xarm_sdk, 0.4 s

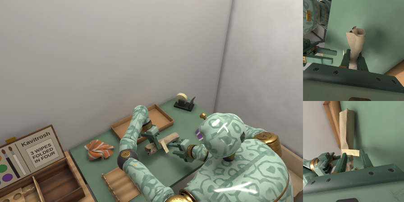R 470 -36 69, 84 20 -50, -49 -11 -86, 40. L 538 28 67, -46 -11 -88, 86 20 -47, 20. Base. Camera -163 510 1087, 64 -43 -64, -58 -81 -4
right.set_servo_cartesian([469.5, -36.3, 69.2, -120.1, 0.3, -76.9])
right.set_gripper_position(309)
left.set_servo_cartesian([538.2, 28.1, 67.4, -152.0, 0.4, 103.3])
left.set_gripper_position(151)
base.move(0.0, 0.0, 0.0)

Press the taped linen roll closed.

right.set_servo_cartesian([469.5, -36.3, 69.2, -120.1, 0.3, -77.0])
left.set_servo_cartesian([538.2, 28.1, 67.7, -152.0, 0.5, 103.4])
left.set_gripper_position(130)
base.move(0.2, 0.0, 0.0)
